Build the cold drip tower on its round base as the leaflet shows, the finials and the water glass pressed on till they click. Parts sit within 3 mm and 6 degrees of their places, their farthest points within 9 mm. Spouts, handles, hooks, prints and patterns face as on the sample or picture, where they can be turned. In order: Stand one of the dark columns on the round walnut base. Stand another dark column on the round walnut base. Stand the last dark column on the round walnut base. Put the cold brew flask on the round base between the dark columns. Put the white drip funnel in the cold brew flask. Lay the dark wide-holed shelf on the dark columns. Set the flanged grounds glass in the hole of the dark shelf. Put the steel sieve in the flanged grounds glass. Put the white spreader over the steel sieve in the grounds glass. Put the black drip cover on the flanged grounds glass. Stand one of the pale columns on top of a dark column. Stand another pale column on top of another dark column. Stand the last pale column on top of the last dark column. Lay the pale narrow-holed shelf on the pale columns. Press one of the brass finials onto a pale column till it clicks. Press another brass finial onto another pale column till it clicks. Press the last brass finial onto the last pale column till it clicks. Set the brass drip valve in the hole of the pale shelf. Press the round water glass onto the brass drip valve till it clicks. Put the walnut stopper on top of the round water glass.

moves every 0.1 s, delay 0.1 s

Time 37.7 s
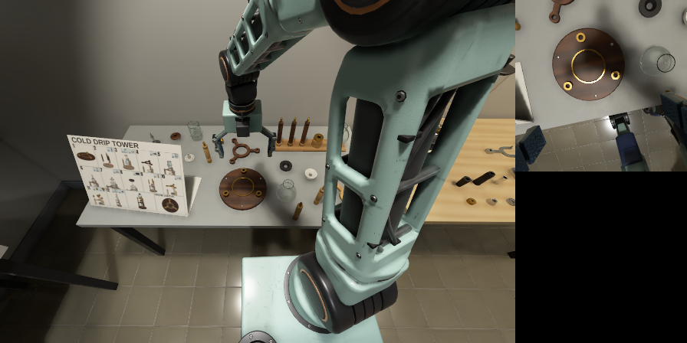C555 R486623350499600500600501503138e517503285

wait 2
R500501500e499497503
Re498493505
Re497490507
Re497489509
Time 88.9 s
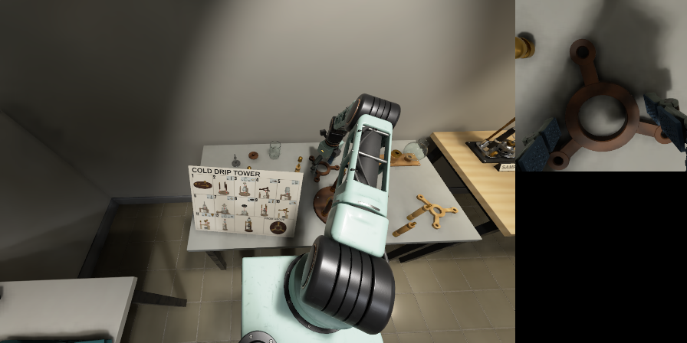C555 R579710403500600501585499552108e562579341

R500500500
hold
hold
hold
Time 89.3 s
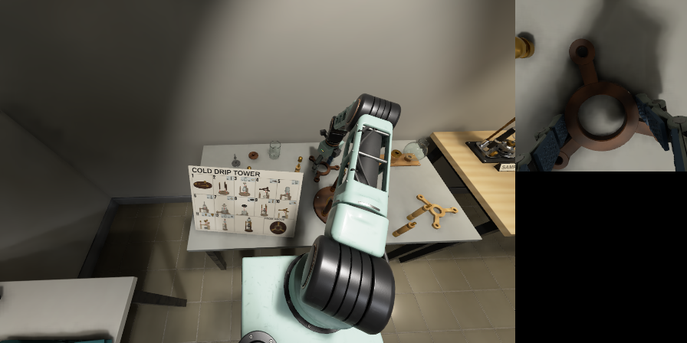C555 R579710403500600501585500552088e562579341

R500500500
R500496500
R500490499
R501476494500503500500
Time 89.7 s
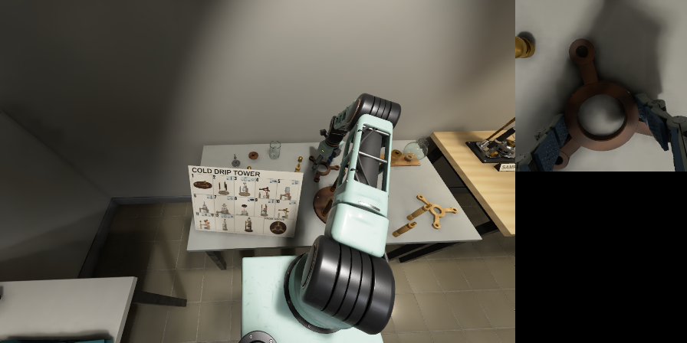C555 R579710403500600501585500552088e562578341

R502463488500505500500
R502453484500506500500
R502449481499507501500
R502448481499507501500
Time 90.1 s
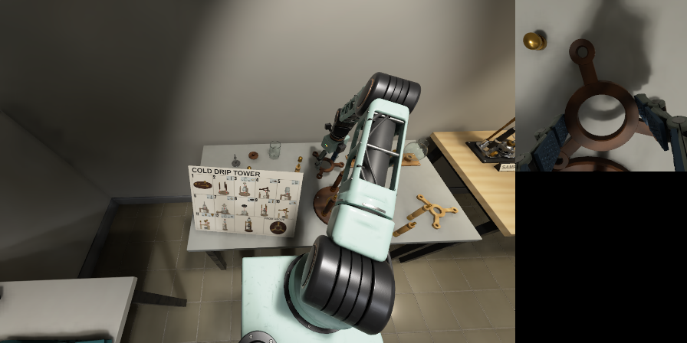C555 R580695398501600502589499547088e562562337

R502447481499507500500
R502449481499507500500
R502450480499507501500
R504458471499509501500
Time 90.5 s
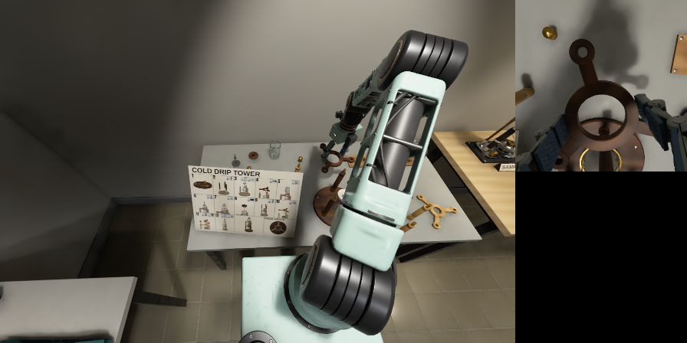C555 R581672390501600502593499537088e561541328

R505470461499511500500
R506485452499512500500
R506496448499511501500
R507503446499512501500
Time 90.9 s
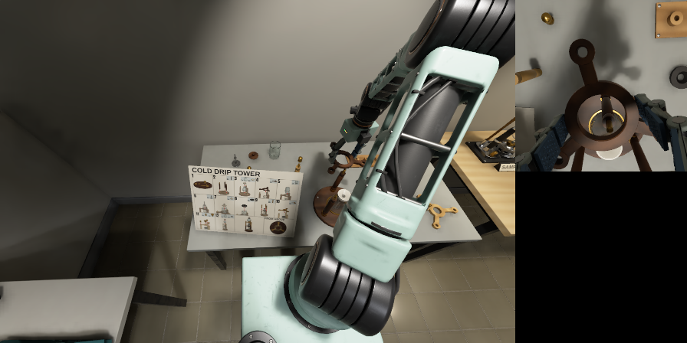C555 R583658374501600501598499522088e559525316

R507505449499512500500
R505506459499509500500
R503505472499506500500
R502503486
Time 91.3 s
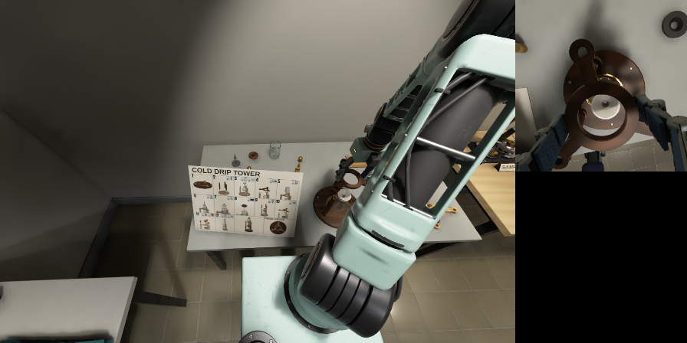C555 R585660353500600501600500505088e559518307

R501500496
hold
hold
R500501500
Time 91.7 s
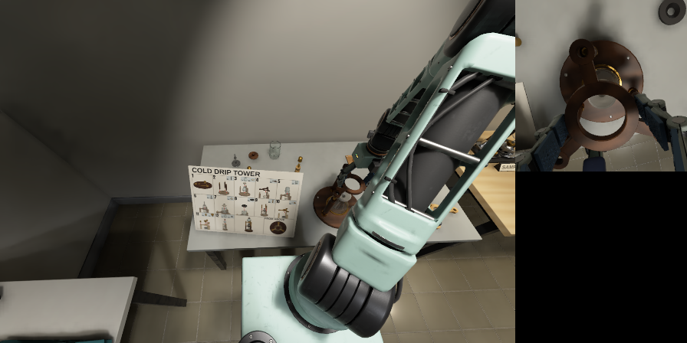C555 R586660349500600500600500503088e559518305

R501503500
R501505500
R501505501
R501505501
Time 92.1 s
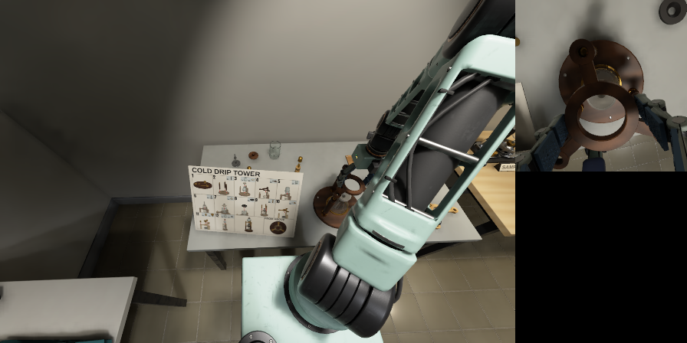C555 R586662349500600500600500503088e560519306

R501505500
R500505500
R500505500
R500506500
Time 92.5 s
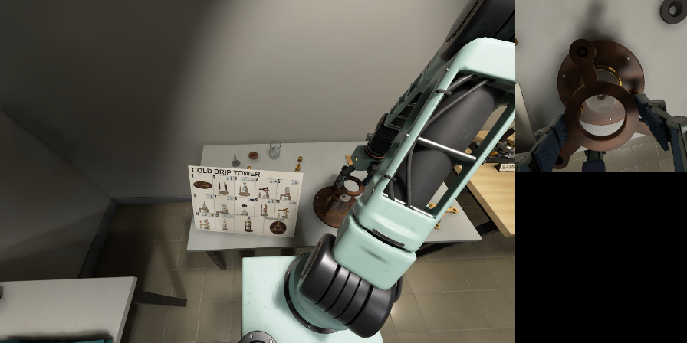C555 R586664349500600500600500503088e561520307

R500506500
R500505500
R500505500
R500506500
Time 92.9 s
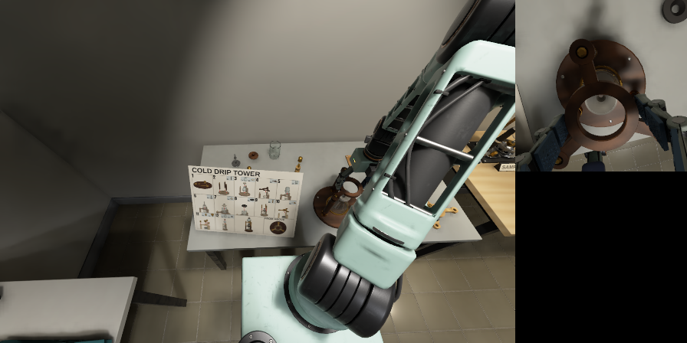C555 R586667349500600500600500503088e562521309

R500506500
R500505500
R500504500
hold
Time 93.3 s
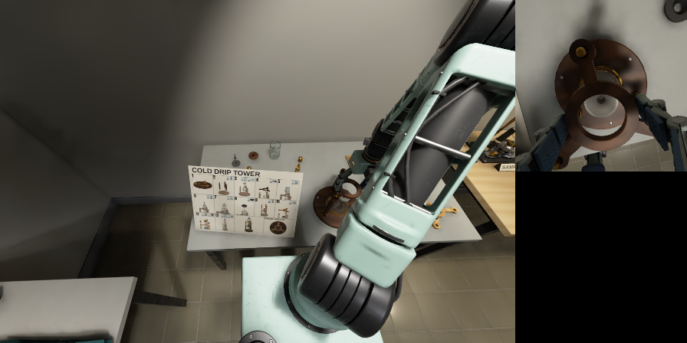C555 R586669349501600500600499503088e563523310

R500502500500501500500
hold
hold
R499501500
R499500499500500500512
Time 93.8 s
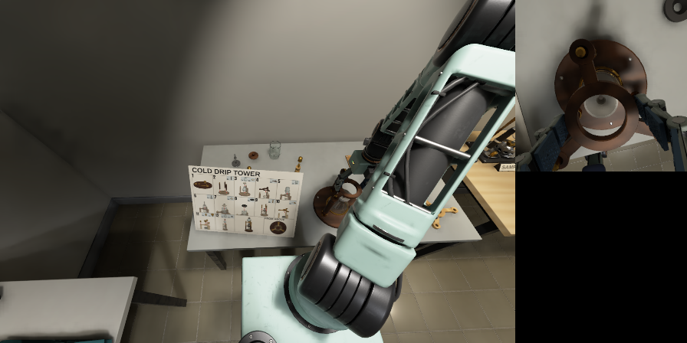C555 R586669349501600500600499502088e563523311

hold
hold
hold
R500498500
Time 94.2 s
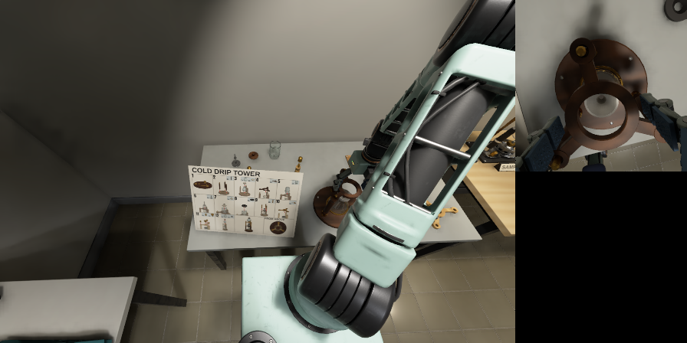C555 R586669349501600500600499502100e563523310

R500491500
R498483502
R490476511
R480475522500500500477
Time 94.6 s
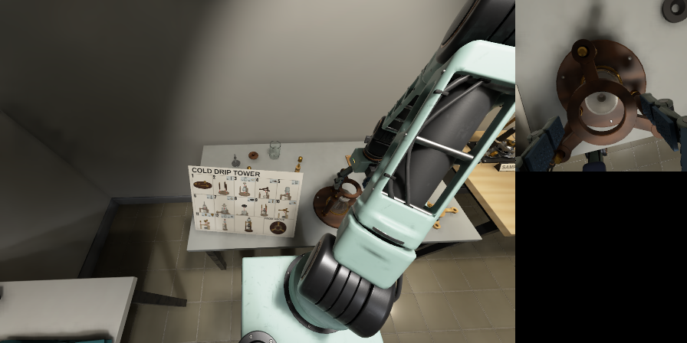C555 R586665349501600501600499502100e561521308

R471482532
R467492537
R465498540
R465501541
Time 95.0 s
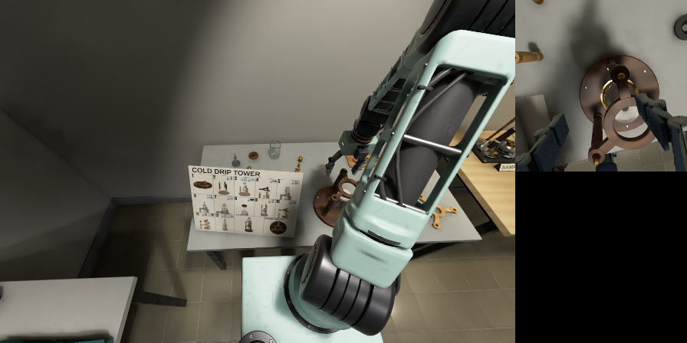C555 R575658362501600500600499502083e552519311

R465507539
R466512538
R467516538
R467517537
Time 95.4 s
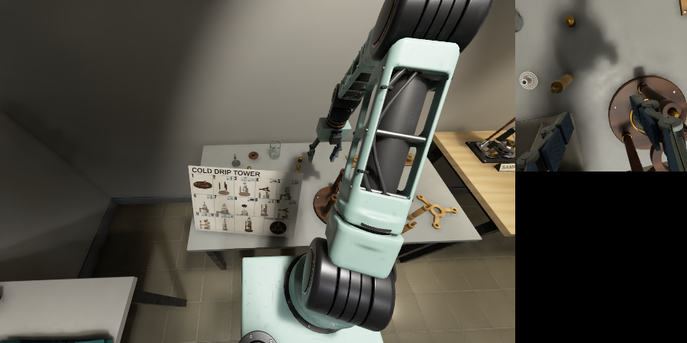C555 R559660379501600500600499502077e545525321

R466517538501500501500
R466517537
R466518538
R467517538
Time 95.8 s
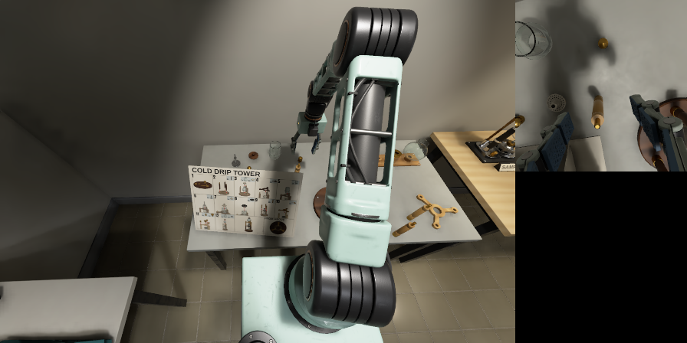C555 R544668396500600500600500502077e537537332

R468517537
R468517537
R467517538
R468516535
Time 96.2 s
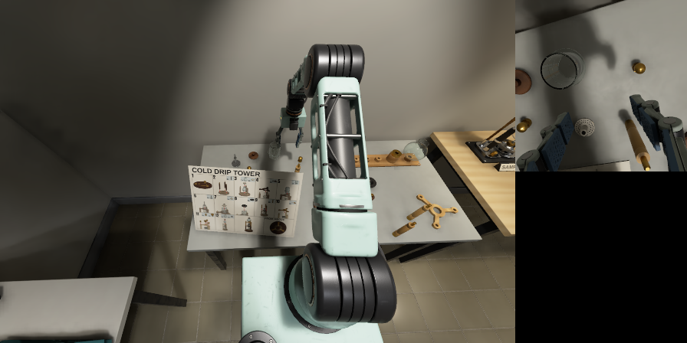C555 R530676412500600500600500502077e529553342

R475513528
R483509520
R493504510
R498501503
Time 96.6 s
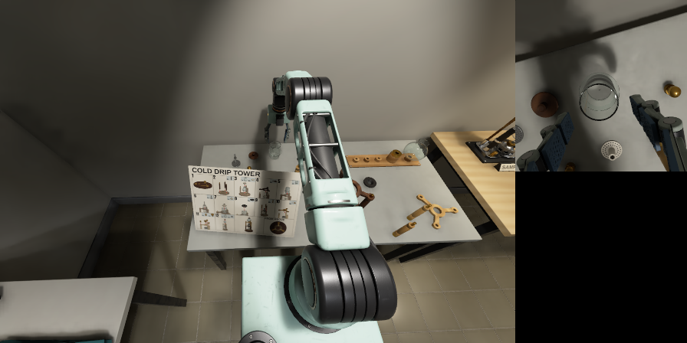C555 R519682424500600500600500502077e523571346

hold
hold
hold
hold
